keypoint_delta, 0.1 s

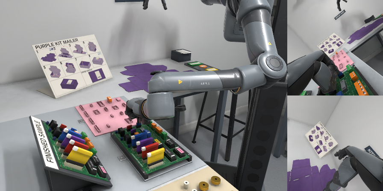R 65 104 1463, 0 100 0, -96 0 28, 96, tips 17 -13 122, 29 106 123, 6 107 125, -18 107 121. L -20 436 761, -18 92 36, 46 40 -80, 0, tips 23 -44 81, 23 -47 124, 6 -44 75, -13 -40 67. Base. Camera 1342, 0 41 91, 100 0 0

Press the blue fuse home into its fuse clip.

R499500499 L500495501500500499500500500t500500500i500499501m500500500r500500500 B500500500
